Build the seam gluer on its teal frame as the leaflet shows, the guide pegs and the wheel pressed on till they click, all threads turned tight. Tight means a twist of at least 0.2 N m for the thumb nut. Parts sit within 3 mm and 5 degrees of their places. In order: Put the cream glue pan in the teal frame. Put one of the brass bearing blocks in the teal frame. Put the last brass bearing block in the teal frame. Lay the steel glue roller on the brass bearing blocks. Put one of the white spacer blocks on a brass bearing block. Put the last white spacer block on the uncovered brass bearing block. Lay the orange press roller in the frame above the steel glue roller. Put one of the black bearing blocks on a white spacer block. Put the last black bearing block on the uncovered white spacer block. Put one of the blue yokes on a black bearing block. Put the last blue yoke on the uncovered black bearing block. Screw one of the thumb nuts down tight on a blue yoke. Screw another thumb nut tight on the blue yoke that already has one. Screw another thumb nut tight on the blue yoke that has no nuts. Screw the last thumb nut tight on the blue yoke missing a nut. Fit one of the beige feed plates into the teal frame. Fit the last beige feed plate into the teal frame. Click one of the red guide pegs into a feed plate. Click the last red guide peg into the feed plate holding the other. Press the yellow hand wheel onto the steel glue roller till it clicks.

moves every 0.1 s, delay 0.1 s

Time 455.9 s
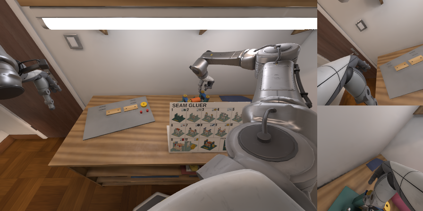C545 R588624421500600500595500532019t514525634i517573635m507547580r489544572e605539344 L398571335500600500551500414104t509510633i525388635m506387635r489387631e359547243 E470544

R489497478t500500501
R503498475t500498500
R508499471
R513499478i499490499
R524498494i499489498
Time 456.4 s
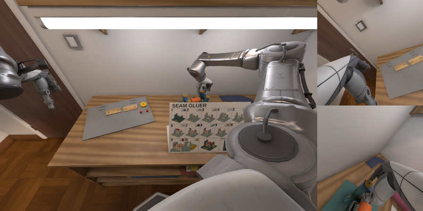C545 R584624411500600501595499532018t515528634i516578636m507547580r489544572e609536339 L398570334500600500550500414104t509510633i525388635m506387635r489387631e359547242 E470544

R526499505i499496499
R515500505i499500500
R505499501i500501501
hold
hold
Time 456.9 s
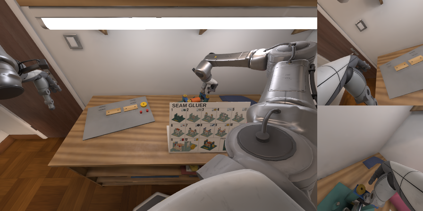C545 R592624412500600500595500532016t515528634i516574636m507547580r489544572e611536338 L398571334500600500551500414104t509510633i525388635m506387635r489387631e359547243 E470544

hold
R496499508
R492499518
R490499523e480506516
R490499523
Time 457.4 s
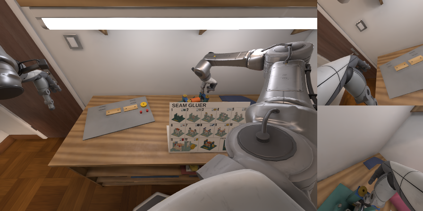C545 R590624417500600500595500532023t514521635i516574636m507547580r489544572e607538342 L398570335500600500551500414104t509510633i525388635m506387635r489387631e359547244 E470544

R481499511t502510499
R473499495t502509499
R481498482t500502500
R497498476t500499500
R507498473
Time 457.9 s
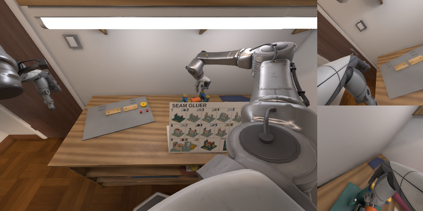C545 R582624418500600501595499532016t515529634i517576636m507547580r489544572e605537343 L398570334500600500550500414104t509510633i525388635m506387635r489387631e359547242 E470544

R510499472
R518498485i500489498
R527498503i500493498
R518500516i500499499
R502500521i500501500
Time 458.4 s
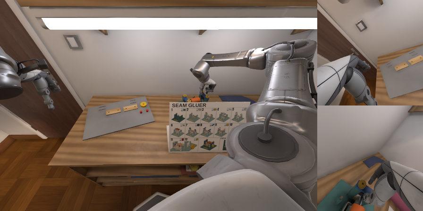C545 R591624413500600500595500532015t515528634i516572635m507547580r489544572e610536340 L398570335500600500551500414104t509510633i525388635m506387635r489387631e359547244 E470544

R492499523
R490498522t501506500
R481499510t502510499
R473499494t502509499
R482498482t500502500
